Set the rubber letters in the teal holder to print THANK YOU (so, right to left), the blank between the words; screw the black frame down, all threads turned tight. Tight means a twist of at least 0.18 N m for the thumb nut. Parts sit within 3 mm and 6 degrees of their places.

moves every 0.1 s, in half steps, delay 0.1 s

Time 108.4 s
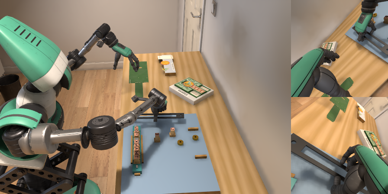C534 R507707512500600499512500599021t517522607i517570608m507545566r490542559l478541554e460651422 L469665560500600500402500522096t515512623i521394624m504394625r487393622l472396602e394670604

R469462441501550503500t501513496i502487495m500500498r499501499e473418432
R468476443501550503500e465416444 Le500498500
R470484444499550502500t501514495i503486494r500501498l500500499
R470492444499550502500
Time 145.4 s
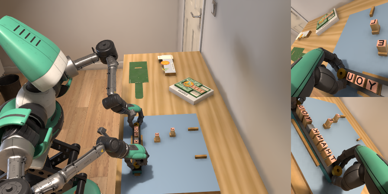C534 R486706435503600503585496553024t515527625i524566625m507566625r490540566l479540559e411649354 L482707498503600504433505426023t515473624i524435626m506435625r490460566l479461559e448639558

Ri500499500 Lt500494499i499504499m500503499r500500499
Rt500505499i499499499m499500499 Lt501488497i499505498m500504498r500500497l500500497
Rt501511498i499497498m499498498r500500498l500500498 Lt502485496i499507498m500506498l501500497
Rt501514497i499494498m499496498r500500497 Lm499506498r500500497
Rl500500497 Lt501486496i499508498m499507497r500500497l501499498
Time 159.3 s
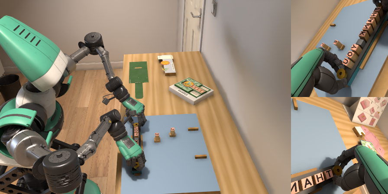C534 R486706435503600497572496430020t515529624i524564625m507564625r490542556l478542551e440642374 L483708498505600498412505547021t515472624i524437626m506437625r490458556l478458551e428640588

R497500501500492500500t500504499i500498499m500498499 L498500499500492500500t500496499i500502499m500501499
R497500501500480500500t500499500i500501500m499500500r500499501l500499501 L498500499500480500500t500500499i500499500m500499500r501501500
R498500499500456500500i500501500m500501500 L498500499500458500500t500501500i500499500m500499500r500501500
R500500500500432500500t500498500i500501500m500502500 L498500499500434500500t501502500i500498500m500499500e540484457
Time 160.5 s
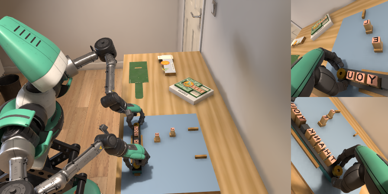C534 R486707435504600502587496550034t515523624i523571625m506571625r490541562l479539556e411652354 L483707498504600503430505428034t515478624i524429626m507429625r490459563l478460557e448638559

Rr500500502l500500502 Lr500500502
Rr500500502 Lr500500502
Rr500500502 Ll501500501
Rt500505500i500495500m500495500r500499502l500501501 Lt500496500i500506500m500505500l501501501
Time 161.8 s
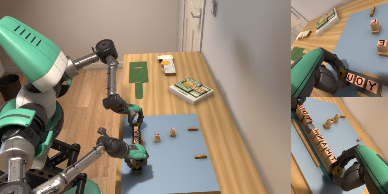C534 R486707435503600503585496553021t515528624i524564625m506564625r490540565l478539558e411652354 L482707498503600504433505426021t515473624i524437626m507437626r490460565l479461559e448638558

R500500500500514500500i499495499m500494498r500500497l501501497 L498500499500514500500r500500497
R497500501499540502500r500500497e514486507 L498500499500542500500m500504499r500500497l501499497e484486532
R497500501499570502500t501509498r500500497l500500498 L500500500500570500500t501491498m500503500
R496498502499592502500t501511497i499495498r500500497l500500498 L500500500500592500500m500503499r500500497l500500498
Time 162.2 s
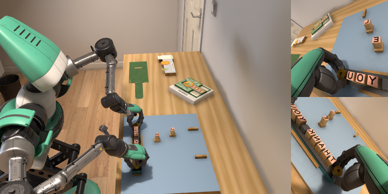C534 R486707435503600502593496538021t515528624i523563625m507564625r490540561l479540555e412651354 L482708498504600503421505439020t515472624i524437626m506438625r490460561l479461555e447637561

R496500502500606500500t502513497i499493498m499492497l500500498e585468546 L500500500501606498500r500500497l500500498e444506597
R497500501499612502500t502512497r500501497l500501498 L500500500501612498500t501489497m500504498l500500498
R497498501499610502500m499491497l500501498 L499500502503608499500t501488497i499509498r499499498e433512588
R497500501499598502500 L499500502501596498500t501486496i498509497m500505498r499499498l500499499
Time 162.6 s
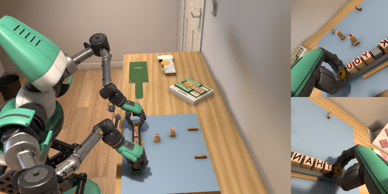C534 R486707435504600500594496467020t515530624i524564625m506565625r490540558l479540552e426645362 L483708498505600500400505507020t515472624i524437626m506438625r491460558l479460553e437638578

R497498501497574501500r499501499l500501499 L500500500500572500500i498510497l500499499
R496498499497540501500 L500500500500540500500r500499499
R497500501499514502500 Ll500499499
Rt500511497r500502499 L498500499t501491498i499508498m500502500r500499499
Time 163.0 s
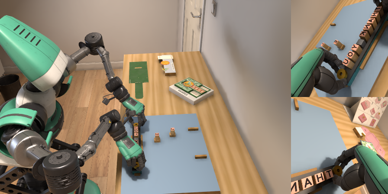C534 R486706435504600497572495431020t516530624i524564625m506564625r490541557l478541551e439643373 L483708498505600498412505548019t515472624i524437626m506439625r490459557l479459552e428640588

Lr500499499
Rt500510497i499493498m500494498 Lt501492498i499506498m500502499
R497498501500492500500t500504499i500497499m500497499r500499500e493490496 L497500501500492500500t500497499i499503499m500501499
R496498499500482500500t500499500i500501500m500501500e486494488 L497500501500482500500t500501500i499500500m500500499r500501501
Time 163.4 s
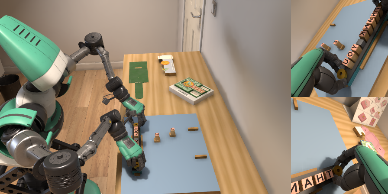C534 R486706435503600497572496431020t515529624i524564625m506564625r490543556l478542551e440643374 L483708498505600498412505547020t515472624i524437626m506438625r490458556l478459551e428640588

R497500501500460500500t500499500 L497500501499460502500i500499500m500499500
R498500499500434500500t500498500i499502500m500502500 L498500499497436501500t501502500i500498500m500499500e536486459
R498500499500412500500t500498500i500502500m500502500 L498498499497412501500t501502500i500498500m500498500
R498500499500400500500t500495500i500504500m500505500r500500501 L499498497500400500500t501504500i500495500m500495500l500500501
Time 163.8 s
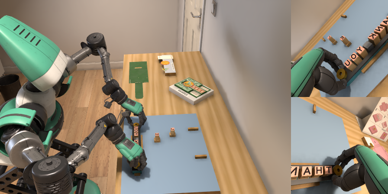C534 R485707435504600498591496458024t516527624i524567625m506566625r490542556l478542551e434643368 L482708498504600499401504516024t514475624i524435626m506436625r490459557l478459551e432639584

R501498498501394498500t499496500i500504500r500499504l500499501e402530438 L499498497500394500500t500504500i500493499m500493500r500501504l500501501e567488401
R501498498501394498500l501498505 L498498499500394500500t500502500i500495499l501502505
R503496499502406497500i500501500m501501500r500499507l500499504 L500498500500406500500m500497500r499499505l500501503e545498412
R503498499502424497500l500499503 L499498502500424500500t500499500r500500505l500501503
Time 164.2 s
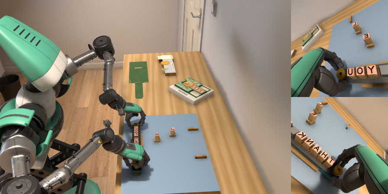C534 R485707435503600500596497528033t515523624i524571626m506571626r490541560l479540554e417649356 L482708498504600502415505448034t515478624i524429625m506429625r490460560l479460554e444637567

R503498499502454497500r500500504l501498503 L500498500500454500500r500500504l500500502
Rr500500502l501499503 L500500500502480501500r500501503
Rr500500502 Lr500500502l501500502
R500498500502500501500 L499498502
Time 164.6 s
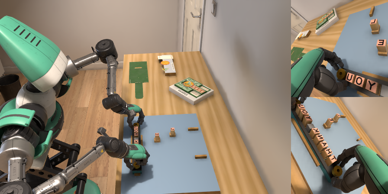C534 R486707435504600502585495553033t515523624i524571626m507571626r490540565l479538558e411652354 L482708498503600504433505426034t515477624i524429625m506429625r490460565l478460557e448638558

R500500500l500500501 Ll500500502
Rl500500501 Li500501500
Rt500504500i500495500m500495500l500500501 Lt500497500i500504500m500504500l500500502
Rm500494500 Lt500496500i500505500m500505500
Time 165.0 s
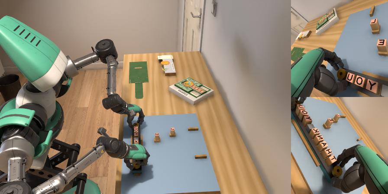C534 R486707435504600503585495553033t515523624i524571626m507571626r490540566l479539559e411652354 L482707498503600504433505426033t515477624i524429625m506429625r490460566l478460559e448638558

Rt500504500i500494500m500494500 Li500505500
Rt500503501i500494500m500494500 Lt500497500i500505500m500505500
Rt500503500i500494500m500494500 Lt500497500i500505500m500505500
Rt500501499i500498499m500498499 Lt500499500i500503500m500505500
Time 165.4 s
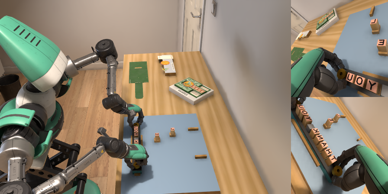C534 R486707435504600503585495553022t515527625i524564626m507563626r490540566l479539559e411652354 L482707498503600504433505426022t515473624i524436626m506436625r490460566l479461560e448638558

Rt500507498i499497499m499497498r500500499l500500499 Li499501500m500501500
Rt501513497i499495498m499495497r500500497l501500497 Lt501494499i499503499m500502499r500500499l500500499
Rt501514496i499493498m500494497 Lt501488497i499506498m500504498r500500497l500500497
Rt502514496i499492497m500493497r500500497l501501497 Lt501488497l501500497
R499498502500510500500r500500497l501501497 L500500500500510500500t501487497i499507498m500506498r500500497
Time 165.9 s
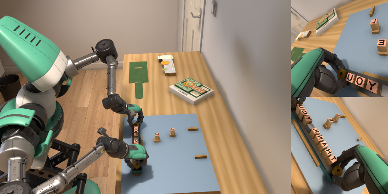C534 R486707435503600503585496553020t515529624i524564625m506563625r490540563l479539557e411652354 L482707498503600504433505426021t515472624i524436625m506437625r490460564l478460558e448638558

R497500501499538502500i498492498 L500500500500538500500i499507498r500500497l501499498
R497498501499566502500r500500497l500500498 L500500500500568500500l501500498e473492556
R496498502499590502500e556472527 L498500499500592500500r500500497l500500498
R498498503500604500500m500492498r500501497l500500498 L498500499501604498500i499508498r500500497l500500498
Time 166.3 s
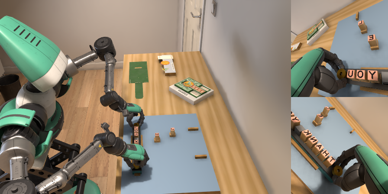C534 R486707435503600501599497516020t514529624i524564626m506563625r490540560l479540553e417649356 L483708498504600502409504459020t515471624i524437625m506437625r490460561l479460555e443637568

R498498503500614500500 L498500499501610498500t501487496m500507497l500500498e435510599
R499500502499612502500e606462579 L498500499501610498500r500499497l500499498
R499498502499598502500t503513497r499501498l500501499 L498500499500598500500l500499498
R497498501497576501500 L497500498500576500500
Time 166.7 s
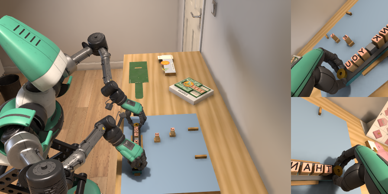C534 R486707435504600499588496452020t514529624i524564626m507563626r490541558l479540552e431644366 L483708498505600500403505523019t515471624i525437625m506437625r490459558l479460553e434638582

R497498501497544501500 L498500496500542500500
Li498507498r499499499l500499499
Ri499491497r500502499l500501500 Lt502488497i498506498m500506498
L498500499498500499500t502486497
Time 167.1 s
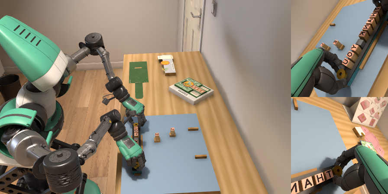C534 R486706435504600497572495431020t515529624i524564626m507563626r490542557l479541551e440642374 L482708497504600498412504547020t514472624i524438625m506437625r490459557l478458551e428640588

Lr500498499
hold
Rt502512497i498492498m499493497 Lt502487497r500499500
R497500501502494501500t501505499i499496499m500497499 L498500499502494501500t501494499i500503499m500503499
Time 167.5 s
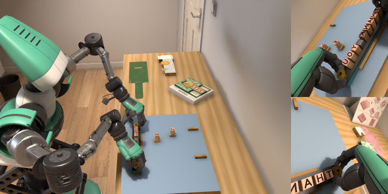C534 R486706434503600497572495431020t515529624i524564626m507563626r490543556l478542551e440642374 L482708497505600498412505548020t514472624i524437625m506437625r490457556l478458551e428641588

R497500501502484501500t500499500i500501500m501500500 L498500499502484501500t500501500i500499500m500499500r500501500e510488488
R497500501502462501500m500501500 L498500499500462500500
R499500502500436500500t499498500i500501500m500502500 L498500499498436499500t500502500i500498500m500498500
R500500500501414498500t500498500i500501500m500502500e425516436 L498500499498414499500t501502500i500498500m500498500e552486443
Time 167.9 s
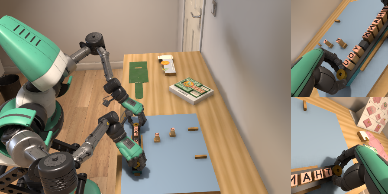C534 R486706435503600498583496444023t515528624i524566626m507564626r490543556l478542551e437643371 L482708497504600499405505532023t514473624i524436625m506435625r490458556l478458551e430639586

R500500500501402498500t500496500i500503500m500504500 L498498499499400502500t501504500i500496500m500496500
R498498499501396498500t500496500i500505499m500507499r500498503l501498502 L500496500500394500500t501504500i500495500m500494500r500501504l500502504e564484406
R499498497501394498500m500505499r500499503l501498505 L500496500500392500500t501502500m500496500l500501503
R501498498502404497500r500499505l500499504 L499496502500404500500r500502507l501502506e546500415
